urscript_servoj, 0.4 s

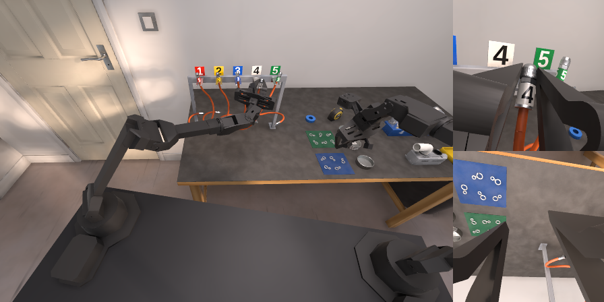R joints 29 -12 109 -1 67 -5, 370 -302 1036, 26 12 -96, -55 83 -4, 40. L joints 55 42 59 -114 48 -70, 568 -8 1124, 97 -19 18, -17 -98 -8, 14. Camera -130 13 1504, 65 11 -75, 16 -99 0
servoj([0.5062, -0.2082, 1.8938, -0.0192, 1.1671, -0.0793]) # right
rq_move(102) # right
servoj([0.9560, 0.7274, 1.0323, -1.9943, 0.8457, -1.2293]) # left
rq_move(201) # left

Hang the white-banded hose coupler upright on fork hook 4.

rq_move(103) # right
servoj([0.9838, 0.6954, 1.0978, -2.0117, 0.8768, -1.2048]) # left
rq_move(221) # left
